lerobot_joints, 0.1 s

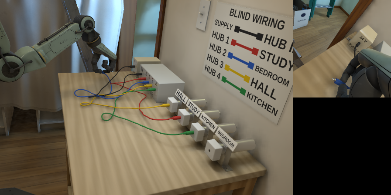R joints -2 8 110 -6 -89 11, 593 17 870, -11 2 -99, 98 -18 -11, 0, tips 22 44 127, 25 67 130, 8 54 76, -14 51 68. Torso joints 664. Base. Camera -58 -919 1315, 65 62 -44, 72 -68 11
{"j1.pos": -2.0, "j2.pos": 8.4, "j3.pos": 110.2, "j4.pos": -6.2, "j5.pos": -88.5, "j6.pos": 11.0, "grip.pos": 0, "thumb_x.pos": 22.3, "thumb_y.pos": 44.3, "thumb_z.pos": 127.3, "index_x.pos": 24.9, "index_y.pos": 67.1, "index_z.pos": 130.3, "middle_x.pos": 8.4, "middle_y.pos": 54.3, "middle_z.pos": 75.7, "ring_x.pos": -13.6, "ring_y.pos": 51.5, "ring_z.pos": 67.8, "t1.pos": 663.8, "forward.pos": 0.0, "left.pos": 0.0, "turn_left.pos": 0.0}

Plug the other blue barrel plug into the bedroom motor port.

{"j1.pos": -0.9, "j2.pos": 10.4, "j3.pos": 111.7, "j4.pos": -6.2, "j5.pos": -94.1, "j6.pos": 11.3, "grip.pos": 0, "thumb_x.pos": 25.3, "thumb_y.pos": 61.6, "thumb_z.pos": 117.3, "index_x.pos": 28.8, "index_y.pos": 48.5, "index_z.pos": 118.5, "middle_x.pos": 8.4, "middle_y.pos": 53.4, "middle_z.pos": 76.2, "ring_x.pos": -13.6, "ring_y.pos": 50.7, "ring_z.pos": 68.3, "t1.pos": 663.9, "forward.pos": 0.1, "left.pos": 0.0, "turn_left.pos": 0.0}
